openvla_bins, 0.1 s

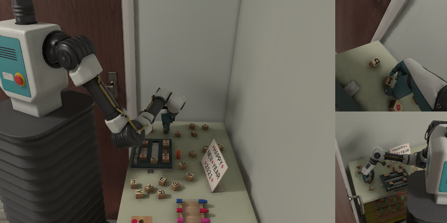R -9 84 1438, -2 88 47, -28 -46 84, 21, tips 15 22 125, 15 72 126, 7 43 74, -10 41 66, -22 39 59. Base. Camera 1583, 2 -89 -46

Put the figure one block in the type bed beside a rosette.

128 128 128 128 128 128 33 128 128 128 128 128 128 128 128 128 128 128 128 128 128 128 128 128 128
